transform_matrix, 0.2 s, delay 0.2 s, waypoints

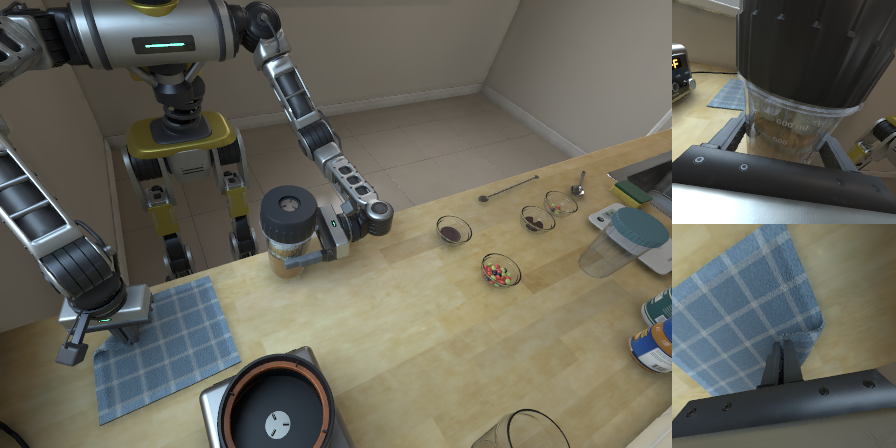R 569 -197 20, 0 0 -100, -23 -97 0, 3. L 525 107 84, -12 -98 -14, -99 12 0, 86. Camera 929 -54 633, -56 38 -74, 45 89 12
right matrix: 0.974 -0.226 0.000 0.569 -0.226 -0.974 -0.002 -0.197 0.000 0.002 -1.000 0.020; gripper: 0.003
left matrix: -0.018 -0.993 -0.121 0.525 -0.136 0.122 -0.983 0.107 0.991 -0.001 -0.137 0.084; gripper: 0.086

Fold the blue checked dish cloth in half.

right matrix: 0.955 -0.286 -0.082 0.561 -0.287 -0.958 0.001 -0.203 -0.079 0.022 -0.997 0.042; gripper: 0.002
left matrix: -0.017 -0.993 -0.121 0.526 -0.135 0.122 -0.983 0.107 0.991 -0.001 -0.136 0.086; gripper: 0.076
